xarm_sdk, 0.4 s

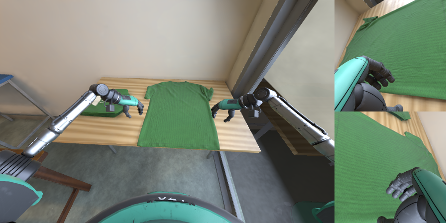R 493 -263 938, 0 0 -100, 49 87 0, 43, tips 15 18 124, 21 76 125, 4 76 125, -12 76 121, -27 79 109. L 494 206 940, 1 0 -100, -51 86 0, 43, tips 15 -18 124, 21 -76 126, 4 -76 125, -12 -76 122, -28 -78 109. Base. Head 3 46. Camera 94 4 1411, 67 4 -74, 5 -100 0
right.set_servo_cartesian([493.2, -263.3, 937.5, -179.8, 0.3, 150.3])
right.set_gripper_position(384)
right.move_thumb(15.1, 17.6, 124.1)
right.move_index(20.6, 76.0, 125.1)
right.move_middle(4.3, 75.9, 125.4)
right.move_ring(-12.2, 76.4, 121.2)
right.move_little(-27.0, 78.8, 109.3)
left.set_servo_cartesian([494.5, 205.7, 939.9, -180.0, 0.4, -149.3])
left.set_gripper_position(381)
left.move_thumb(15.0, -17.9, 124.3)
left.move_index(20.8, -75.7, 125.7)
left.move_middle(3.8, -76.1, 125.3)
left.move_ring(-12.4, -76.4, 121.7)
left.move_little(-27.8, -78.5, 109.2)
base.move(0.0, 0.0, 0.0)
head.move(2.9, 45.7)

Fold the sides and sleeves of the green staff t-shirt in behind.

right.set_servo_cartesian([448.5, -265.3, 899.5, -179.8, 0.0, 161.9])
right.set_gripper_position(386)
right.move_thumb(15.3, 17.0, 124.2)
right.move_index(20.6, 76.1, 125.1)
right.move_middle(4.3, 76.0, 125.3)
right.move_ring(-12.2, 76.6, 121.2)
right.move_little(-27.1, 78.9, 109.3)
left.set_servo_cartesian([449.3, 197.6, 901.1, -180.4, 0.3, -160.9])
left.set_gripper_position(383)
left.move_thumb(15.1, -17.9, 124.3)
left.move_index(20.8, -75.8, 125.7)
left.move_middle(3.8, -76.1, 125.2)
left.move_ring(-12.4, -76.6, 121.7)
left.move_little(-27.7, -78.7, 109.1)
base.move(-0.1, 0.0, 0.0)
